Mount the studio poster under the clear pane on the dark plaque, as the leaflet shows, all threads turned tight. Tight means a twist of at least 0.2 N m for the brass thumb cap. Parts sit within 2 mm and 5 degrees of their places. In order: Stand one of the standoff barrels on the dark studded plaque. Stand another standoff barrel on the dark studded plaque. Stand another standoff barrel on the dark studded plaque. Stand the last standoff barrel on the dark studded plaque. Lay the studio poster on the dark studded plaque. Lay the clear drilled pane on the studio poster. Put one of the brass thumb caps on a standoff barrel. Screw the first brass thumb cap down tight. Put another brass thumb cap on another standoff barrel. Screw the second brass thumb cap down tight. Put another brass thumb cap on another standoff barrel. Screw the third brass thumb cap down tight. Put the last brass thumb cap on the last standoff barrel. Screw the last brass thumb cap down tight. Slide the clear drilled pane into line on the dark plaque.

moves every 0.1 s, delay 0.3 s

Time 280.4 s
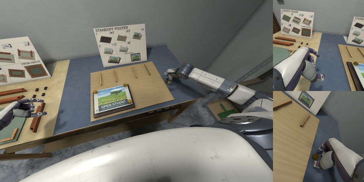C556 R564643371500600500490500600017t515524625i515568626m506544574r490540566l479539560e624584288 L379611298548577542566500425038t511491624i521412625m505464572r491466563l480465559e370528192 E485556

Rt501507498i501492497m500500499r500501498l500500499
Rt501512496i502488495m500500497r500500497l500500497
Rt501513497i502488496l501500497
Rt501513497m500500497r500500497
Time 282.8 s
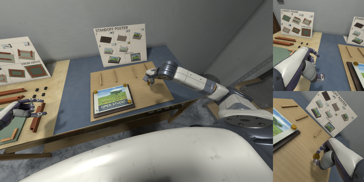C556 R520624349500600500457500590011t515528624i516562625m507545562r490543556l478542551e608596302 L379611298548577542566500425038t511491624i521412625m505464572r491466563l480465559e369528192 E485556

R446500473499485500500
R446500472499485500500
R446499473500486501500
R447500473500487501500
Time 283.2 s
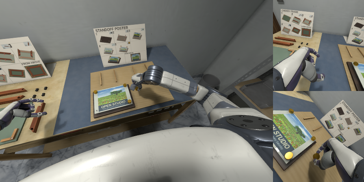C556 R499624338500600501439500579011t515528624i516562625m507545562r490543556l478542551e592603309 L379611298548577542566500425038t511491624i521412625m505464572r491466563l480465559e370528192 E485556

R447501473500487501500e452505509
R447502472500488500500e451503507
R447503473500489500500e450502504
R449504473500490500500
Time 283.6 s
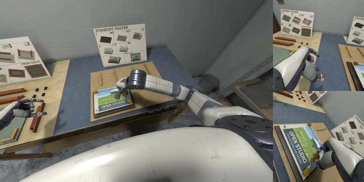C556 R477624327500600500425500566011t515528624i516562625m507545562r490543556l478542551e573608314 L379611298548577542566500425038t511491624i521412625m505464572r491466563l480465559e370528192 E485556

R452505476500492501500
R460504480500495501500
R472503485
R483501491
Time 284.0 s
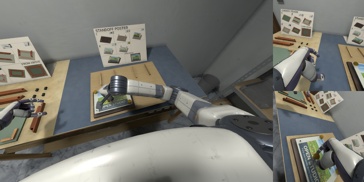C556 R456626317500600500415500553011t515528624i516562625m507545562r490543556l478542551e553609315 L379611298548577542566500425038t511491624i521412625m505464572r491466563l480465559e370528192 E485556

R491501495
R495500498
R498500499t502512497i501488497
hold
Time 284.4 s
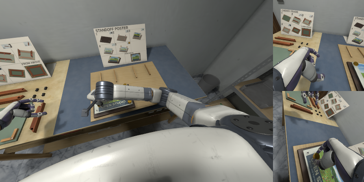C556 R444627310500600500413500550011t515528624i516562625m507545562r490543556l478542551e541610314 L380611298548577542566500425038t511491624i521412625m505464572r491466563l480465559e370528192 E485556

hold
hold
hold
hold
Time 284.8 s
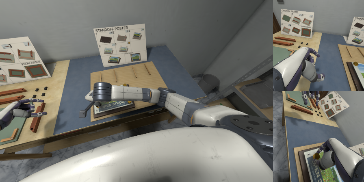C556 R442627310500600500413500550011t516528624i515562626m507545562r490543556l478542551e540610313 L379611298548577542566500425038t511491624i521412625m505464572r491466563l480465559e370528192 E485556

hold
R498500496
R495500491
R493501487
R492502488
R495503491
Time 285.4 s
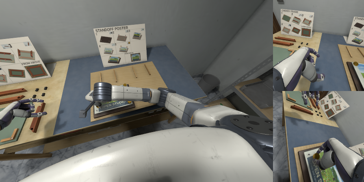C556 R442627309499600500413500550011t516528624i515562626m507545562r490543556l478542551e540610313 L379611298548577542566500425038t511491624i521412625m505464572r491466563l480465559e370528192 E485556

R498504496
R500505499
R500505500
R500506500
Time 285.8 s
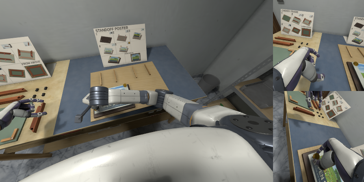C556 R440628305500600500413500550011t516528624i515562626m507545562r490543556l478542551e536611311 L379611298548577542566500425038t511491624i521412625m505464572r491466563l480465559e370528192 E485556

R500505500
R500504500
R500503500t500512497
hold
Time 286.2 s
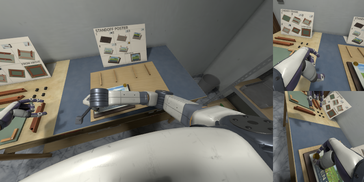C556 R440630305499600500413500550011t516528624i515562626m507545562r490543556l478542551e537612311 L379611298548577542566500425038t511491624i521412625m505464572r491466563l480465559e369528192 E485556

hold
hold
hold
Rt500508498i501492498
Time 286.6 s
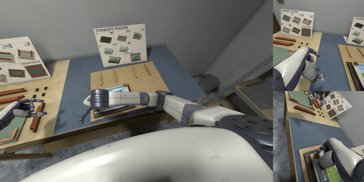C556 R439631304499600500413499550011t516528624i515563626m507545562r490543556l478542551e537612310 L380611298548577542566500425038t511491624i521412625m505464572r491466563l480465559e370528192 E485556

Rt500499500i500501500m500500502r500499501l500500501
Rt500495500i500505500r500499502l500499502
Rt496496500i504504500m500500503r500499503
Rt490499500i509501500m500500503l501499502
Rt486504500i514496500r500500502l501500502
Rt486507500i513493500
Rt493508500i506492500m500500501r500500501
Rt501509500i499491499m500499501r500500501l500500501
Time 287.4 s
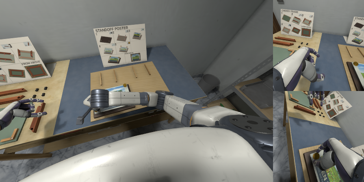C556 R440631305499600500413500550017t512524624i519567626m507545565r490542559l478541553e537612310 L379611298548577542566500425038t511491624i521412625m505464572r491466563l480465559e369528192 E485556

Rt507511499i494489497m500499502
Rt509507499r500500501
Rt509506499i495492497m500500501l500500501
Rt509505499i495493497
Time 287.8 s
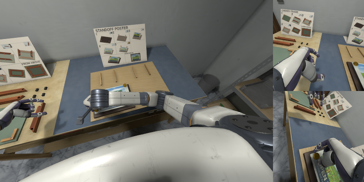C556 R440631305499600500413500550005t501532625i530559626m507545567r490542560l479541555e537612310 L379611298548577542566500425038t511491624i521412625m505464572r491466563l480465559e369528192 E485556

Rt509505499i494493497
Rt510506498i494493497
Rt510506498i493493497
Rt510507498i493492497r500500501
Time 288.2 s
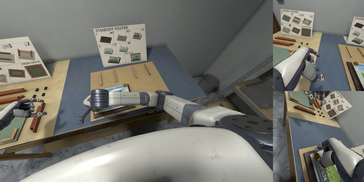C556 R440631305499600500413500550004t504533624i528558626m507544568r490542561l478541556e537612310 L379611298548577542566500425038t511491624i521412625m505464572r491466563l480465559e370528192 E485556

Rt510508498i494491497
Rt509510497i496490497
Rt504500500i497500500
Rt502498500i498502500
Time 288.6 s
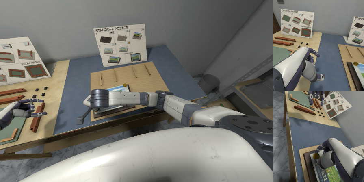C556 R440631305499600500413500550009t510529624i521562626m507544568r490542561l478541556e537612310 L379611298548577542566500425038t511491624i521412625m505464572r491466563l480465559e370528192 E485556

Rt501495500i499504500
Rt499496499i502503499
Rt493498500i507501500
Rt487503500i512498500
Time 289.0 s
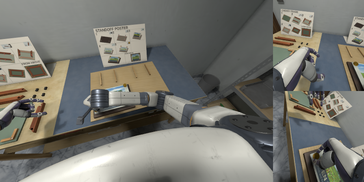C556 R440631305499600500413500550012t515527625i515564627m507544568r490542562l478541556e537612310 L379611298548577542566500425038t511491624i521412625m505464572r491466563l480465559e370528192 E485556

Rt485507500i513494500
Rt490508500i509493500m500500501
Rt498509500i502492499
Rt506510499i496490498
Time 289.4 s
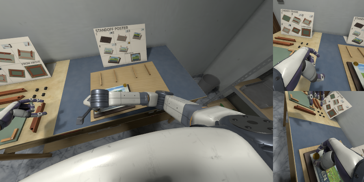C556 R440631305499600500413500550017t509524625i522566626m507544568r490542562l478541556e537612310 L379611298548577542566500425038t511491624i521412625m505464572r491466563l480465559e369528192 E485556

Rt509511499i494489497
Rt509506500i495492498
Rt509505500i495492498
Rt509505499i494493497
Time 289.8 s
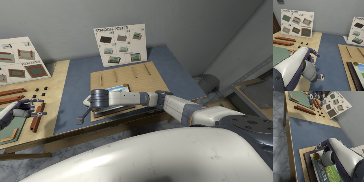C556 R439631305499600500413500550003t501533625i530558626m507544569r490542562l478541556e537612310 L379611298548577542566500425038t511491624i521412625m505464572r491466563l480465559e369528192 E485556

Rt510505498i494493497
Rt511506498i494492497
Rt511507498i494492497
Rt511508498i494491497
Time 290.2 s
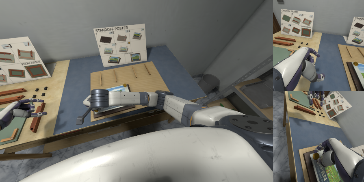C556 R439631305499600500413499550004t504533625i527559627m507544569r490542562l478541556e537612310 L379611298548577542566500425038t511491624i521412625m505464572r491466563l480465559e369528192 E485556

Rt510509497
Rt508510497i497490497
Rt503499499i498501499
Rt501496500i498504500
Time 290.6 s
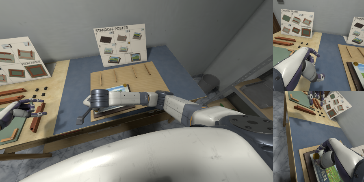C556 R440631305499600500413499550010t511529625i520563627m507544569r490542562l478541556e537612310 L379611298548577542566500425038t511491624i521412625m505464572r491466563l480465559e370528192 E485556

Rt500496500i500504500
Rt495497500i504502500
Rt489501500i510499500
Rt485505500i514495500
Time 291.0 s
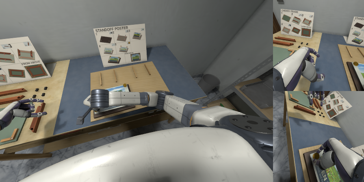C556 R440631305499600500413499550013t516526624i515565626m507544569r490542562l478541556e537612310 L379611298548577542566500425038t511491624i521412625m505464572r491466563l480465559e370528192 E485556

Rt487507500i512494500
Rt495508500i505492499
Rt503510499i498491498
Rt508511499i494489497
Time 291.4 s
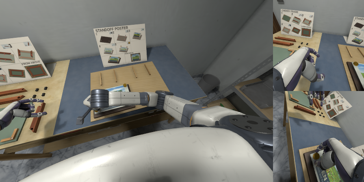C556 R440631304499600500413500550015t506525625i525565626m507544569r490542562l478541556e537612310 L379611298548577542566500425038t511491624i521412625m505464572r491466563l480465559e369528192 E485556

Rt509507500
Rt509505500i495492498
Rt509505499i495493497
Rt510506498i494493497
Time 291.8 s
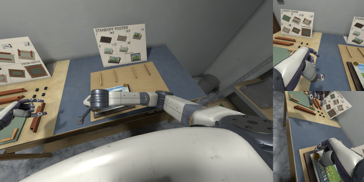C556 R439631305499600500413500550002t502534624i529558626m507544569r490542562l478541556e537612310 L379611298548577542566500425038t511491624i521412625m505464572r491466563l480465559e370528192 E485556

Rt510506498i493493497
Rt511507498i493492497
Rt511508498i494492497
Rt510509498i495491497
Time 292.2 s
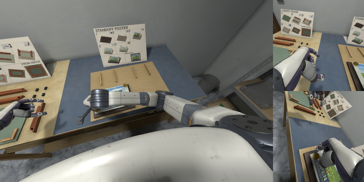C556 R439631305499600500413500550006t505531624i526560626m507544569r490542562l478541556e537612310 L379611298548577542566500425038t511491624i521412625m505464572r491466563l480465559e370528192 E485556

Rt508510497
Rt504500499i497500499
Rt502497500i498503500
Rt501495500i499504500
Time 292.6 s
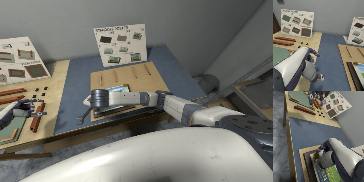C556 R440631305499600500413500550010t513528625i517563626m507544569r490542562l478541556e537612310 L379611298548577542566500425038t511491624i521412625m505464572r491466563l480465559e370528192 E485556

Rt498497500i502503500
Rt492499500i508500500
Rt486504500i513497500
Rt486507500i514494500
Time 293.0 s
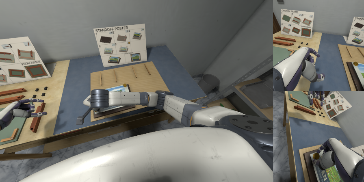C556 R440631304499600500413500550016t516525625i515566626m507544569r490542562l478541556e537612310 L379611298548577542566500425038t511491624i521412625m505464572r491466563l480465559e370528192 E485556

Rt492508499i508493499
Rt500509499i500491499
Rt507510499i495489498
Rt508510499i494489498
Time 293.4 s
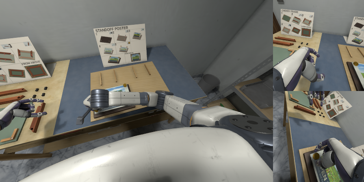C556 R440631304499600500413500550011t501528625i530563626m507544569r490542562l478541556e537612310 L379611298548577542566500425038t511491624i521412625m505464572r491466563l480465559e369528192 E485556

Rt508506500i495492498
Rt508506499i495493497
Rt509506499i494493497
Rt510506499i494493497
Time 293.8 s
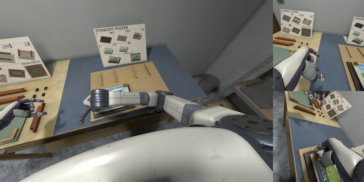C556 R439631305499600500413500550003t503533624i529558626m507544569r490542562l478541556e537612310 L379611298548577542566500425038t511491624i521412625m505464572r491466563l480465559e370528192 E485556

Rt511506498i493493497
Rt511507498i493492497
Rt511508497
Rt510510497i496490496
